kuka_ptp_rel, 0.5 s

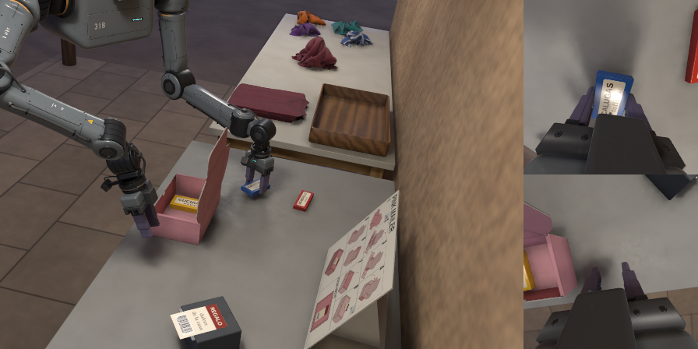R joints 64 51 -99 101 -42 -26 100, 477 -223 136, 30 16 -94, 46 -89 -1, 40. L joints 3 0 5 83 8 -86 71, 445 287 37, 1 0 -100, 99 -11 1, 55. Torso joints 576. Base. Camera 1333 -995 1013, -48 71 -51, 78 62 12

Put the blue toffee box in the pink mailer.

R: PTP_REL {A1 -0.03, A2 0.15, A3 -0.04, A4 0.16, A5 0.00, A6 -0.04, A7 0.00}
L: PTP_REL {A1 -7.16, A2 0.30, A3 5.12, A4 22.11, A5 -4.19, A6 -15.29, A7 -11.72}
L: GRIP(45.6)
